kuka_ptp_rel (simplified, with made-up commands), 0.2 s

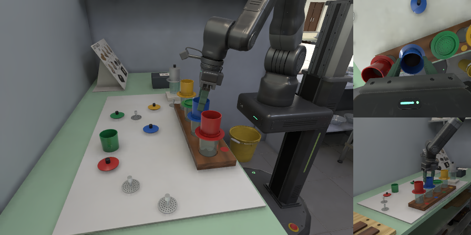R joints -33 28 111 -13 35 58, 438 135 151, 16 -5 -99, -25 -97 1, 56. Torso joints 481. Base. Camera 620 716 409, -15 -87 -46, -99 16 1

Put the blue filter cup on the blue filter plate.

PTP_REL {A1 0.03, A2 0.11, A3 -0.07, A4 -0.01, A5 -0.04, A6 -0.02}
GRIP(77.8)
